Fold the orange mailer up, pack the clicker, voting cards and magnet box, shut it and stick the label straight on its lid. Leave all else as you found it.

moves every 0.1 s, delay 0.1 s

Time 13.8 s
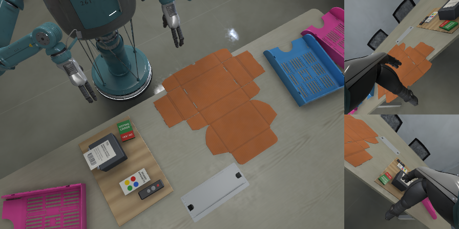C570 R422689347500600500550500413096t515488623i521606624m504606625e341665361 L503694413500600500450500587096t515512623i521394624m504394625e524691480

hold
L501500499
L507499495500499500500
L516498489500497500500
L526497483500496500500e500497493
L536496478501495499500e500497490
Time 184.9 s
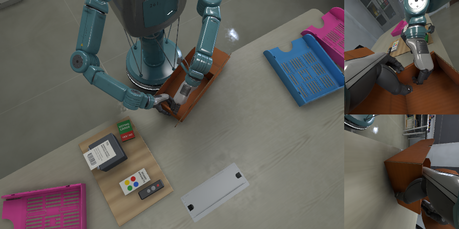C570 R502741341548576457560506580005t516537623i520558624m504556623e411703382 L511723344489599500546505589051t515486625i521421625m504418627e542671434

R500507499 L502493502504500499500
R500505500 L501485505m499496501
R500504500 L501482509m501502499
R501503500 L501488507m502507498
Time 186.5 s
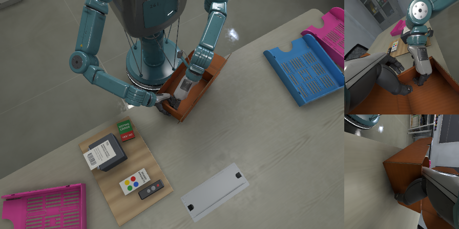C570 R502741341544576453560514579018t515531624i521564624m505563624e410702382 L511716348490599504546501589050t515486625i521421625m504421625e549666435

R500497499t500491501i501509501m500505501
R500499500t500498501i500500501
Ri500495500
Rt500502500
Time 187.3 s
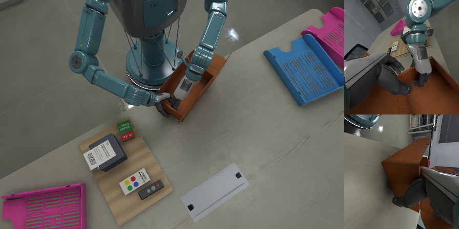C570 R502740341544576453560514579030t515524624i521569625m504569625e410701382 L511716348491599504546500589052t515487625i521419625m504419625e551666435

Rt500505500i500496500m500495500 L510497526497501497500t500512500i500488500m500488500e546489513
Rt500505500i500496500m500495500 L511498532497500497500i500493500e546493517
Rt500504500i500496500m500495500 L513496537496501497500
Rt500504500i500496500m500495500 L518496544496502497500
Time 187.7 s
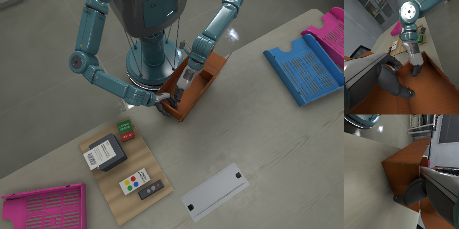C570 R502740341545576453560514579017t515530624i521564625m504562625e410701382 L517714361496600498547503588075t515498625i521408626m504408625e571662443

Rt500504500i500496500m500495500 L523496546498506498500
Rt500505500i500496500m500495500 L527497544499511500500
Rt500505500i500496500m500497500 L530498542500513501500e538501535
Rt500499500i500496500m500500499 L531499541500513501500e535502537
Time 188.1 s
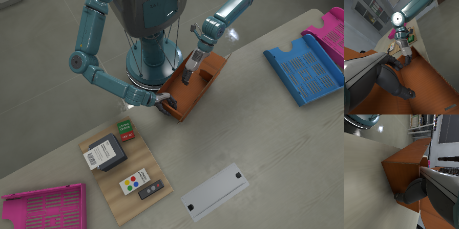C570 R502740341545576453560514579008t515535625i521559625m504557626e410701382 L528713380497600495557506582076t515499625i521408626m504408625e590660458

Ri500496500 L531499541500513501500e531505538
R500500502500501500500t500505498i500498499m500497499 L531499541500513501500e529508542
R498500509500505500500t501513496i499495498m500495499 L531498540499513501500e524508541
R495501518499509500500t502518494i499492496m500493498 L530499541500513501500e521509542
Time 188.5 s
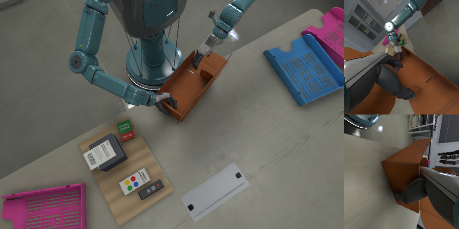C570 R502740342543576451562514577006t515536624i521558625m504556625e408701382 L541712398494600494571508570076t515499625i521408626m504408625e602662476

R494501522500511500500t502517494i499491496 L528501542500512501500e517508542
R495501523500511500500m501494497 L523503543500510501500
R496500523500511500500 L514506546500506500500
R495500523500511500500 L507509549
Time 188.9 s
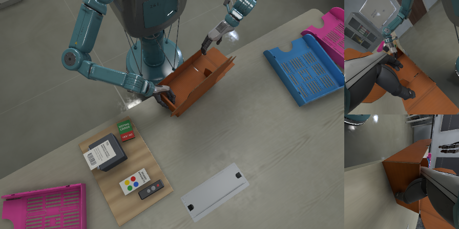C570 R499740352535576444574514566004t515537624i520557624m504556625e400701386 L550713417493600494580509560076t515499625i521408626m504408625e608666495

R495500522500511500500 L504510550
R496500520501510500500 L503509545
R498500512501507500500 L502506526
L501502508
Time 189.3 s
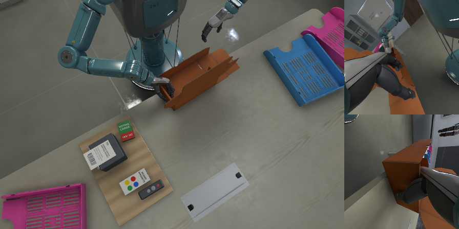C570 R497740360527576440583514555004t516537624i520557624m504556625e397702389 L552717435493600494580509559076t515499625i521408626m504408625e610667512

R500501499
L500500499
hold
hold
hold
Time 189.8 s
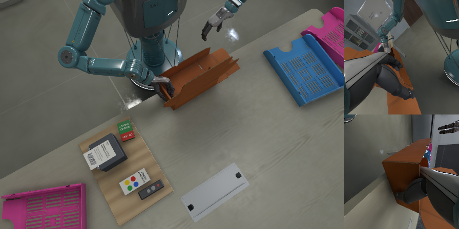C570 R497740359527576441583514554004t516537624i520557624m504556625e397702389 L552717435493600494580509559076t515499625i521408626m504408625e610667512

Le499512500
Rt501515495m500493497 Le498522501
Le497525500
Le497523500
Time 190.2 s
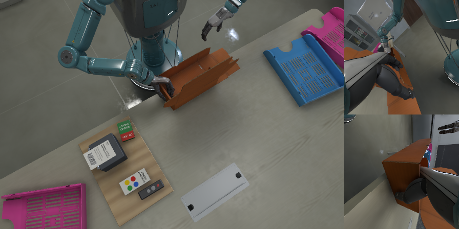C570 R497740359527576441583514554004t515537624i520557624m504556625e397702389 L552717435493600495580509559076t515499625i521408626m504408625e609674512

Le496523499
Le495525499
Le493526498
Le492527497
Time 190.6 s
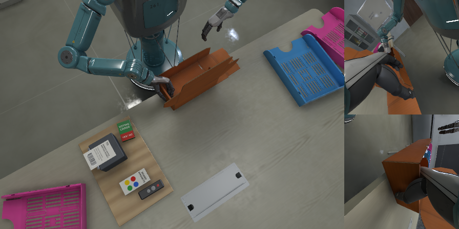C570 R497740359527576441583514554004t515537624i520557624m504556625e397702389 L552717435493600495580509559076t515499625i521408626m504408625e607685512

Le490529496
Le488531494
Le485532493
Le483533491
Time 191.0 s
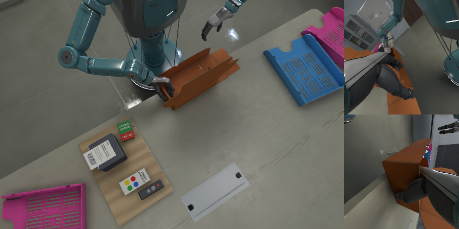C570 R497740359527576441583514554004t515537624i520557624m504556625e397702389 L552717435493600494580509559076t515499625i521408626m504408625e602698510

Le480533489
Le477534486
Le479527487
R500500500
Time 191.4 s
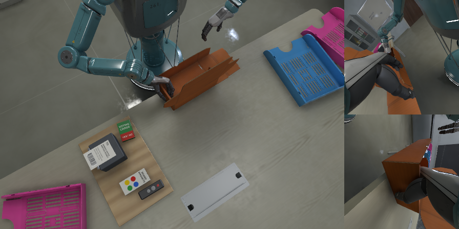C570 R497740359527576441583514554004t515537624i520557624m504556625e397702389 L552717435493600494580509559076t515499625i521408626m504408625e593712505

L500500500
hold
hold
Rt500510497i500495498m500495498 L500521502500501500500
Rt500502500i500499500m500499500 L500543505
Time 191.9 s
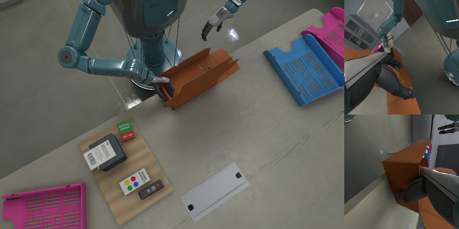C570 R497740359527576441583514554004t515537624i520557624m504556625e397702389 L552718435493600494580509559076t515499625i521408626m504408625e591713506

Rt500499500i500501500m500501500 L500552507500501500500
R500499500t500499500i500501500m500502500 L500548506500501500500
R500494500t500499500i500502500m500502500 L499530504
R500486500t500498500i500502500m500502500 L500511502
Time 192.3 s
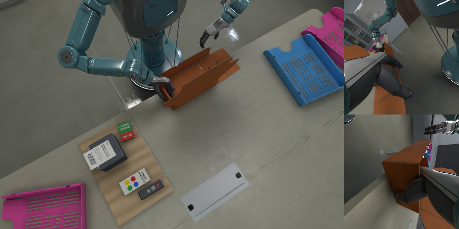C570 R497739360527576441583514554008t515535624i521559625m504558625e397702389 L551738437492600495581509558076t515499625i521408626m504408625e586718517

R499469500t500493500i500508500m500508500 L500501500
R500456501t500487500i500513501m500513500
R504458504504501502500t500484500i500517501m500514500
R508469506509501503500t500482500i500518500m501516500
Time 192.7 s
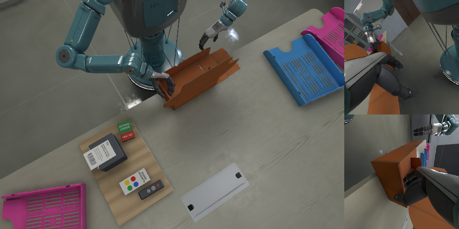C570 R497725360526576441583514554029t515525625i521570625m504568625e399697384 L551739437493600495581509558076t515499625i521408626m504408625e586718517

R513481507513502504500t500482500i500518500m501517500
R516489508516503506500t500482500i500518500m500519500
R518493508517504507500t500483500i500517500m500519500
R519494508518504506500t501485499i500515498m500518500
